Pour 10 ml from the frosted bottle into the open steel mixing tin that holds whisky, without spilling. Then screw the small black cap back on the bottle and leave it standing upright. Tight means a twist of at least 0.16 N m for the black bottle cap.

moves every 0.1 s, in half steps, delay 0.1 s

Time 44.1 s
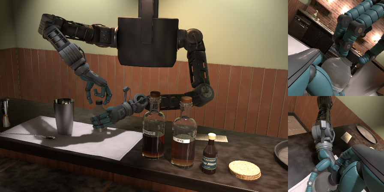C515 R455591559500600500600500501045t515517624i524577625m506577625r490541565e389520630 L451614560405532499500503600027t515477623i520435623m505435623r488428620e578600625

hold
hold
R500478500t500499500i500501500m500501500
R500454500500498500500
R496434502500492500500
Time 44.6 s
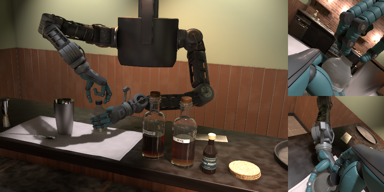C515 R455588559500600500600500501045t515517624i524577625m506577625r490540566e388520630 L451614560405532499500503600027t515477623i521435623m504435623r487428620e578600625

R492432506500482500500e505474504 L500504500500500500500t502478495i499513497m500505498r501506498
R487442510500474500500 Lt500493499i500504499m500502499r500502500
R485456511500468500500 Lt500501500i500499500m500499500r500499500
R483466512502466501500 L502504501t500503500i500497500m500497500r500497500
R483466512503466500500 Lt500499500i500499500m500499500r500499500
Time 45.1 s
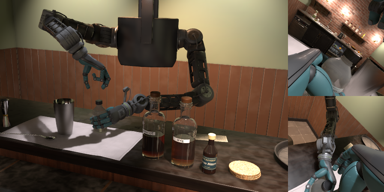C515 R452573562500600499597500524046t515516624i524578625m506578625r490540566e390514631 L451615560405531499500503600032t515480623i521433624m504434624r488426620e577600625

R484466510503466500500 Lt500501500i500498500m500497500r500498500
R484468510500468500500 Lt500505500i500494500m500492500r500495500
R487472510500472500500 Lt499511501i500488501m500487501r500490501
R488476508500476500500 Lt499512501i500489501m500488501r500493501
R493486505502484501500 Lt500505501i500492501
